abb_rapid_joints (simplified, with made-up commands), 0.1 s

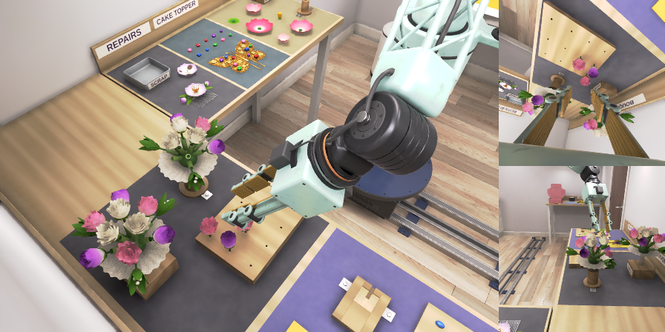R joints -11 53 71 -46 59 102, 1046 -21 190, 21 -59 -78, 92 40 -5, 53. Torso joints 150. Camera 1332 248 778, -49 -41 -77, -64 77 -1
MoveAbsJ [-10.7,53.3,70.8,-46.4,58.8,102.3], v10, fine, tool0;
g_MoveTo 53.1;
Set_torso [150.3];

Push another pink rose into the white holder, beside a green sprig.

MoveAbsJ [-12.0,57.8,68.8,-52.6,61.1,113.7], v300, fine, tool0;
